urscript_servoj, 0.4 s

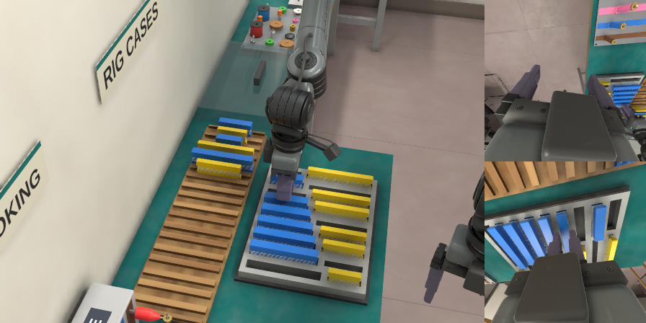R joints -33 5 -16 103 14 -70 77, 200 -182 66, 0 0 -100, -96 -27 0, 18. L joints 3 0 -5 99 -1 -102 6, 448 209 228, 0 0 -100, 0 -100 0, 94. Torso joints 684. Base. Camera 1081 186 953, -67 -36 -65, -48 88 1
servoj([-0.5696, 0.0829, -0.2788, 1.7982, 0.2446, -1.2191, 1.3509]) # right
rq_move(206) # right
servoj([0.0569, -0.0079, -0.0865, 1.7271, -0.0124, -1.7846, 0.0989]) # left
rq_move(0) # left
set_torso([0.684])
set_base([0.000, 0.000, 0.0000])

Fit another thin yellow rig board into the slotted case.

servoj([-0.6608, -0.0278, 0.0391, 1.9084, 0.0041, -1.2492, 1.2503]) # right
servoj([0.0570, -0.0077, -0.0869, 1.7247, -0.0124, -1.7821, 0.0993]) # left
set_torso([0.685])
set_base([0.000, 0.000, -0.0001])
